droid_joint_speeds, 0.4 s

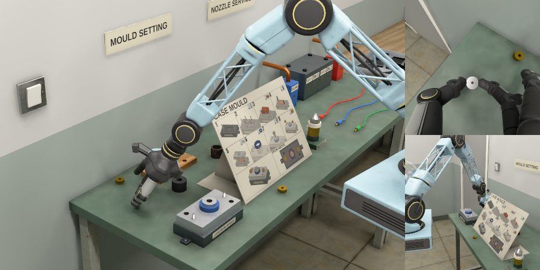R joints -44 43 -2 103 6 2 84, 668 543 49, 40 35 -85, 66 -75 1, 24, tips 0 -25 176, 30 108 169, 0 22 178, -30 108 169. Torso joints 528. Base. Camera -574 1440 1023, 66 -61 -45, -67 -74 2

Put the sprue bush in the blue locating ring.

[0.01, -0.20, 0.02, 0.12, -0.01, 0.08, -0.04, 0.94, 0.000, 0.000, 0.000, 0.000, -0.021, 0.011, 0.000, 0.000, 0.000, 0.000, -0.021, 0.011, 0.001, 0.000, 0.000, 0.000]
